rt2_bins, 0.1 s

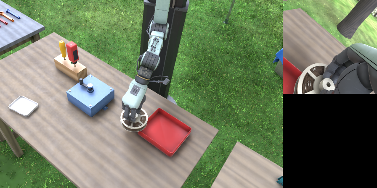R 595 -8 106, 0 0 -100, 94 -34 0, 23, tips 20 35 148, 31 76 150, 8 76 150, -14 50 70. Camera 1288 113 1021, -67 -10 -74, -22 97 7

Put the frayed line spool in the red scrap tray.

0 127 147 130 128 128 128 237 128 128 128 128 128 128 128 128 128 128 128 128
